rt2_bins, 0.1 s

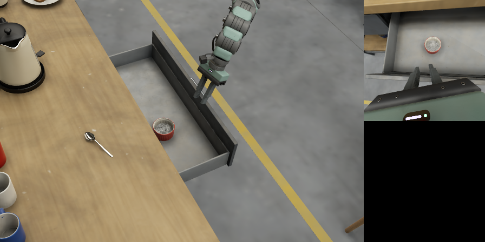R 332 327 896, 41 11 -91, 24 -97 0, 29. Base. Camera 1008 1246 2147, -34 -53 -78, -88 47 7

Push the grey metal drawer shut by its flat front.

0 111 130 125 128 128 115 255 128 128 128
